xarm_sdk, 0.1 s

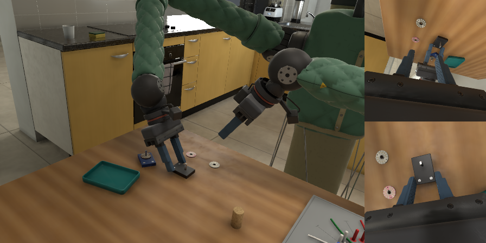R 770 -288 20, 3 50 -87, 100 -6 0, 40. L 709 -177 135, 4 -54 -84, 100 7 0, 44. Camera 1317 60 455, -77 -47 -43, -55 83 6
right.set_servo_cartesian([770.1, -287.6, 19.7, -179.9, -30.1, 86.7])
right.set_gripper_position(306)
left.set_servo_cartesian([708.6, -177.0, 135.2, -179.9, 33.0, 93.9])
left.set_gripper_position(336)

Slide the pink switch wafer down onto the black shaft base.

right.set_servo_cartesian([771.1, -292.8, 44.8, -179.8, -30.2, 87.6])
right.set_gripper_position(233)
left.set_servo_cartesian([700.5, -213.0, 122.5, -180.0, 32.9, 93.8])
